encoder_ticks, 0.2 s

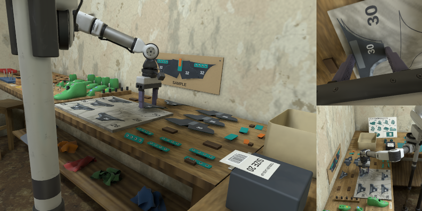R joints -55 102 107 113 85 70 44, 694 16 40, 0 0 -100, -99 15 0, 69. Torso joints 635. Base. Camera -103 -539 280, 82 52 -24, 54 -84 6
1418,3214,3262,3332,3012,2846,2546,69,635,0,0,2048

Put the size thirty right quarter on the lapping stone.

1421,3206,3272,3329,3022,2840,2544,60,635,0,0,2048
